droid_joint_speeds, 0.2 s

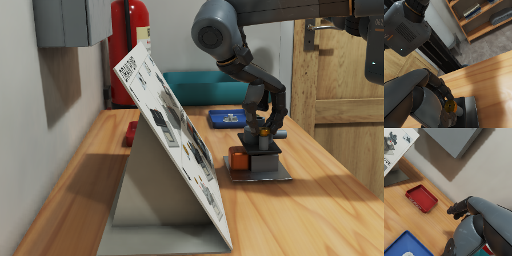R joints 80 87 -55 111 -97 77 -134, 532 -191 232, 0 0 -100, 100 0 0, 96, tips 17 -13 122, 29 106 123, 6 107 125, -18 107 121. L joints 93 56 -89 69 134 -108 -129, 567 254 106, 1 -1 -100, 95 32 0, 17, tips 15 -29 123, 25 -64 124, 6 -61 123, -13 -40 63. Torso joints 515. Camera 857 1060 341, -17 -95 -27, -98 19 -2

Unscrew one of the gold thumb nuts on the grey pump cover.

[0.00, 0.00, 0.00, 0.00, 0.00, 0.00, 0.00, 0.00, 0.000, 0.000, 0.000, 0.000, 0.000, 0.000, 0.000, 0.000, 0.000, 0.000, 0.000, 0.000, -0.02, 0.64, -0.07, 0.44, 0.55, 1.11, 1.72, 0.98, 0.000, 0.000, 0.000, 0.000, 0.000, 0.000, 0.000, 0.000, 0.000, 0.000, 0.000, -0.006, 0.000]
